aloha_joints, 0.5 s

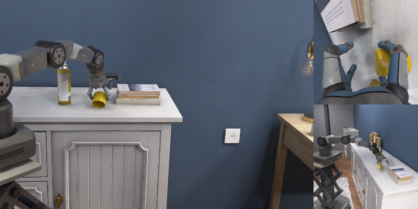R joints -12 75 32 16 40 -165, 669 175 944, 51 28 -81, -85 29 -43, 75, tips 0 -44 123, 45 0 123, 0 44 123, -44 0 123. Torso joints 261. Camera -658 -1117 1462, 77 57 -29, 61 -79 5
[-0.203, 1.305, 0.555, 0.275, 0.699, -2.877, 0.60, 0.000, -0.044, 0.123, 0.045, 0.000, 0.123, 0.000, 0.044, 0.123, -0.044, 0.000, 0.123, 0.261]

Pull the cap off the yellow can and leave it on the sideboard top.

[-0.204, 1.277, 0.576, 0.214, 0.774, -2.828, 0.60, 0.000, -0.044, 0.123, 0.045, 0.000, 0.123, 0.000, 0.045, 0.123, -0.044, 0.000, 0.123, 0.261]
